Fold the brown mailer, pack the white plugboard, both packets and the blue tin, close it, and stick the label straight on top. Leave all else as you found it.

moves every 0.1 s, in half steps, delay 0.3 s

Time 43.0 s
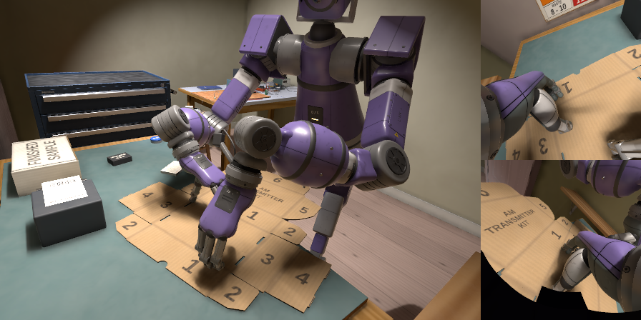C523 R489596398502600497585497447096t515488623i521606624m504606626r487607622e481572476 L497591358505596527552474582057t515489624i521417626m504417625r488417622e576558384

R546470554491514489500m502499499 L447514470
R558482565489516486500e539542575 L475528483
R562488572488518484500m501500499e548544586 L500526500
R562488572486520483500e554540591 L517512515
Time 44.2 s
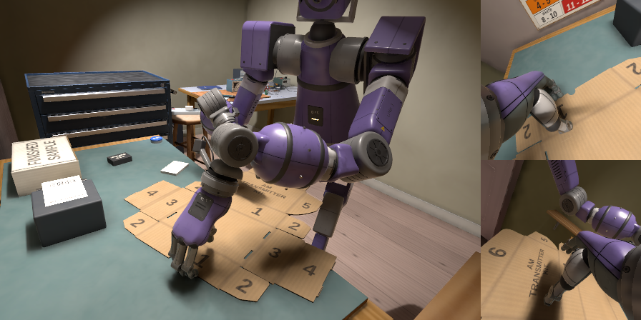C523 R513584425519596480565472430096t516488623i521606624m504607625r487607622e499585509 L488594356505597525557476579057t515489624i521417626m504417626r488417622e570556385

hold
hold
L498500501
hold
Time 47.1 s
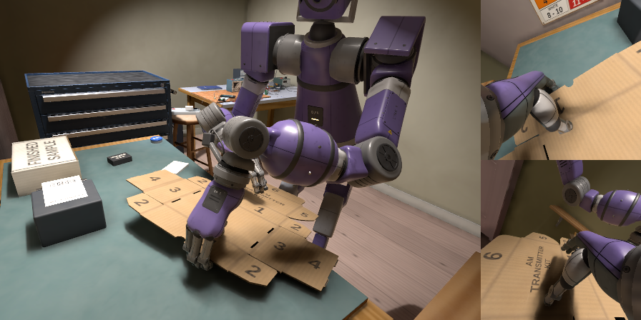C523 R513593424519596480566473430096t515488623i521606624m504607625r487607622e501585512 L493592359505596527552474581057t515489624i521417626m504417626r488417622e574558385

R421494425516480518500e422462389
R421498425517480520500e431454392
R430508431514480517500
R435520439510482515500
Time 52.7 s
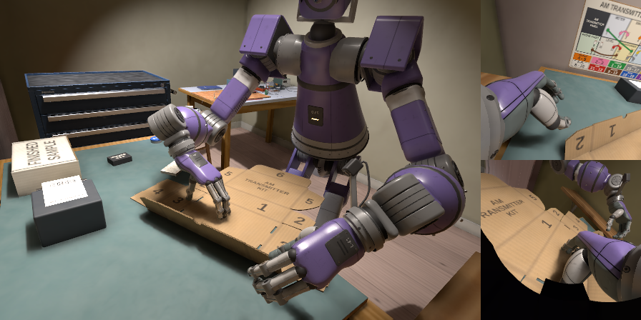C523 R486597401502600497585497447096t515488623i521606624m504607625r487607622e480572478 L516584334437569536557510581041t515481624i521425625m504425625r488424622e612569389

L512494571508500495500
Rm495491502 L486492571510500494500t500501500
L459496559512500492500
L441504542512502492500t501502501
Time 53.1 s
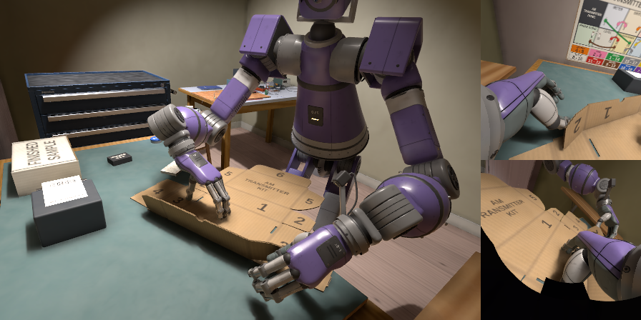C523 R486597401502600497585497447096t515488623i521606624m504607625r487607622e480572478 L519589346438569537557507582041t515481624i521425625m504425625r488424622e619572395

L435510528508502495500t501503501
L439512508t502502501
L448514497
Rm495491503 L468510494
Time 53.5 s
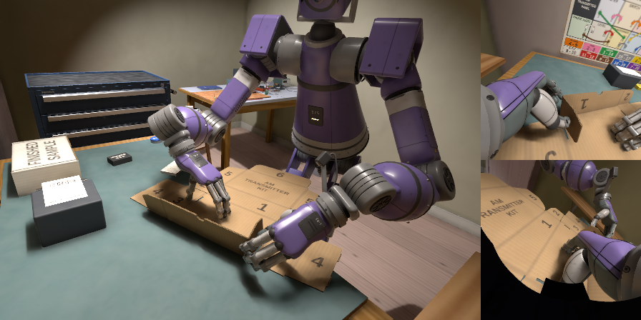C523 R487597400502600497585497447096t515488623i521606624m504607625r487607622e480572478 L511588358442569543558498582042t514482624i521425625m504425625r488424622e612574396

L492506495
L526496500498498501500t501499499
Rt501504501 L552490500495500503500t500498499
L566490491492500505500
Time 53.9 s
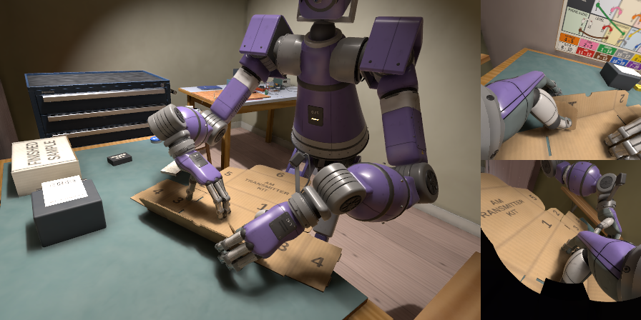C523 R486597400502600497585497447096t515488623i521606624m504607625r487607622e480572478 L503590358443569543558497581044t515483625i521425625m504425625r488424622e607575396

L565494480490500506500
L559496470488500510500
L553494464483500514500i499502500
L547490470480500517500t499500500
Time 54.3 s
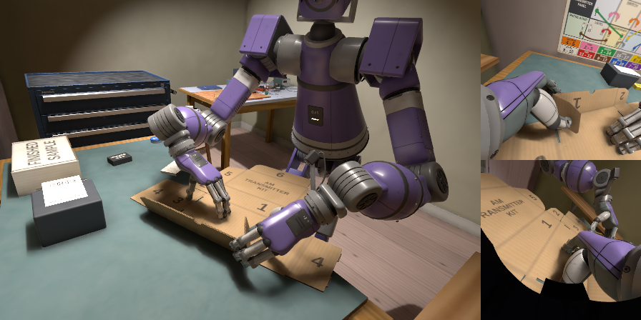C523 R486597400502600497585497447096t515488623i521606624m504607625r487607622e480572478 L513588358440570540557502582043t516482624i521424625m504425625r488424622e618574398

R498528501507504503500 L545486485477502520500
R497528499513504499500 L553490523471504526500
R494526499519504493500 L563498562467506530500
R494526499521504489500 L567504583466508532500i501500500
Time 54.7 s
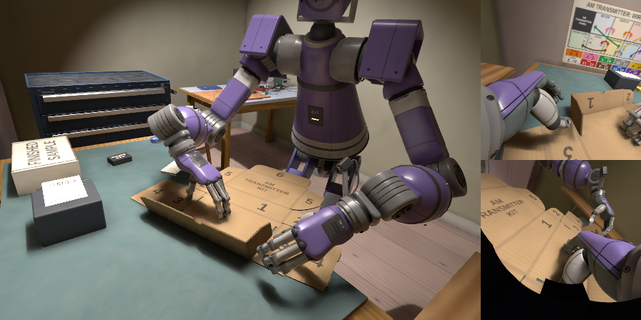C523 R487597400502600497585497447096t515488623i521606624m504606625r487607622e480572478 L524586351433567531556519580042t515482624i521425625m504425625r488424622e629573401

R494526499521504489500 L566504581464508530500
R494526499521504489500m496492502 L564508582466506529500
R494526499521504489500 L568512587469506529500
R496526500520504487500e490484485 L568514592472506530500
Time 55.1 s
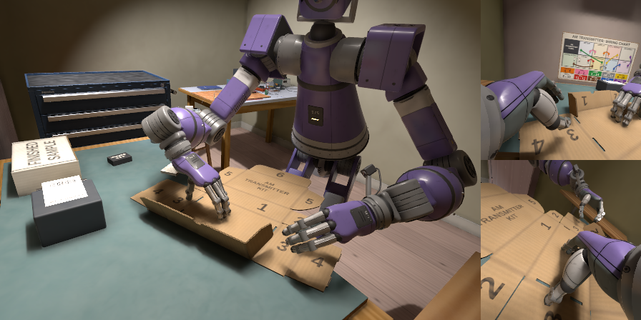C523 R486596400509599506585495447096t515488623i521606624m503606626r487607622e479570473 L537584364421558519553549569042t515482624i521425625m504425625r488424622e645574421

R496526500521504484500m497492502e489482486 L566518593472506527500
R496526500521504484500m497492501e490482485 L560524590476506525500e484490605
R497526502521504484500e490482485 L555532586477506524500e508478571
R498526504518504484500t499504501m497493501e495484484 L533546562486506516500e504486536
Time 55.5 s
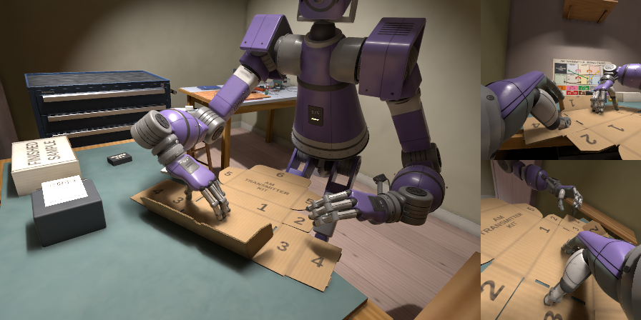C523 R486596400517597516584494447096t516488623i521606624m503606626r487607622e478567469 L550585379412546511544570556042t515482624i521425625m504425625r488424622e642579447

R498526504518504484500m497494501 L505560542494504509500e485502517
R499526506513502487500m498495501 L458548534e465516513
R500526507507502493500 L418522536e451520520
Rt497505500m499497500 L410496529507500493500e462512522
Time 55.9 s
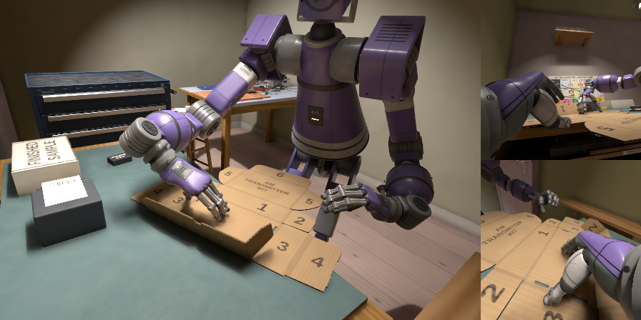C523 R486596399527592529583492445096t516488623i521606624m503604626r488607622e476560462 L561593396406533507533584542042t515482624i521425625m504425625r488424622e639576464

Rm499497500r499499500 L427486516518498484500
Rm499498500 L454476503530494473500
Rt496504501r498498500 L471468492540492465500
Rm499498500 L484468489536490470500
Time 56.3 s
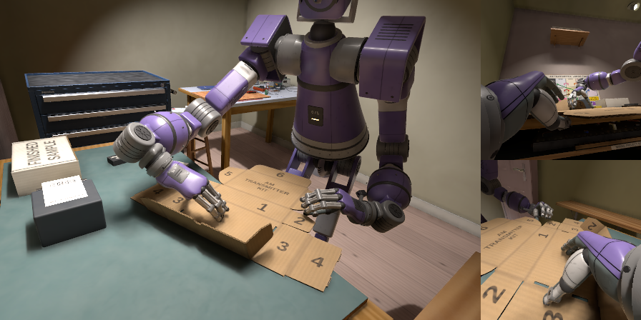C523 R485596399530590532583492445096t517488622i521606624m503604626r488608622e475559461 L547596402407535508535582545042t515482624i521425625m504425625r488424622e633579468

Rt495504501m500499500 L488474489526490478500t501499501
Rr497498501 L490482492523492483500t502498501e568466414
Rt494504500m500501500 L488480493520494487500t502496500e545476429
L486474490525494487500t503495500e496504483
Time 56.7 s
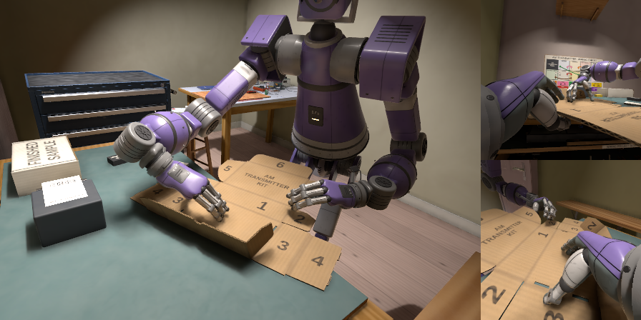C523 R485596399530590532583492445096t517488622i521606624m503604626r489608621e476559461 L542592402414550514547563562043t514483624i521425625m504425625r488424622e645574461

L479466478537490484500t504494500e439544532
Rt493504501m500501501r496497501 L475464461550482482500t506492500e399568539
Rm500502501 L470470450555476486500t507490499
Rm501502500r496496502 L464478444551474491500t508487499
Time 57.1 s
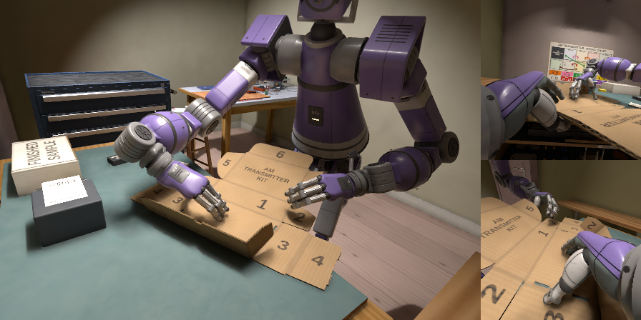C523 R485596399530590532583492445096t517489622i521606624m503604625r489608621e475559462 L540587400420557520550544574046t511486625i521425625m504425625r488424622e650573451

Rt493505500 L459484443547474496500t509485499e416542458
Rt493505500r496497502 L458488441548472498500t508487499e430530443
Rr495496501 L463492443548474498500e444520434
Rt492504500 L467492448541476497500e445516443
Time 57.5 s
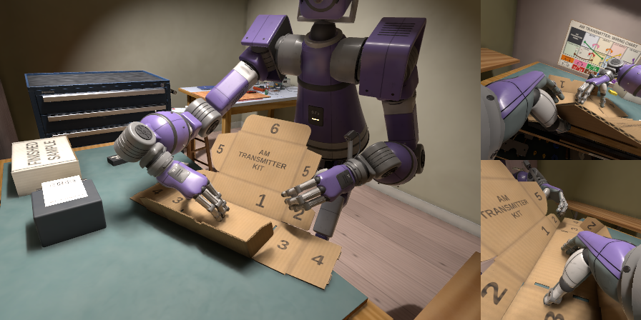C523 R485596399530590532583492445096t517488623i521606624m504606626r489607621e475559462 L535581391421555529541510591044t513484624i521425625m504425625r488424622e630584448

L481496467524484497500
L497498492504496500500
Rt491504500r497494502 L521506525478512502500t502495499
Rt490504500 L539510546459522503500
